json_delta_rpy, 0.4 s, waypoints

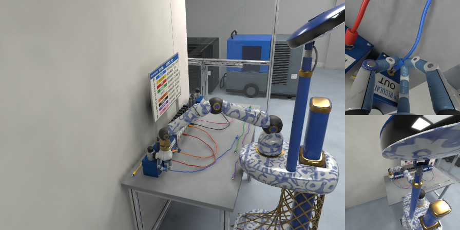R 639 236 873, 8 0 -100, -20 98 -2, 7, tips 0 -16 146, 8 8 144, -3 7 142. Base. Camera 26 1469 1928, 36 -82 -45, -93 -37 -7

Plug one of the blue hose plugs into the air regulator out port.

{"arm": {"position": {"x": 1.4, "y": 0.7, "z": 2.2}, "rotation": {"roll": 0.3, "pitch": -9.8, "yaw": -0.6}, "grip": 0.19, "thumb": {"thumb_x": 0.0, "thumb_y": 30.9, "thumb_z": -20.0}, "index": {"index_x": -30.0, "index_y": -20.0, "index_z": -29.0}, "middle": {"middle_x": 23.9, "middle_y": -19.0, "middle_z": -24.0}}, "base": {"forward": 0.0, "left": 0.4, "turn_left": 0.0}}
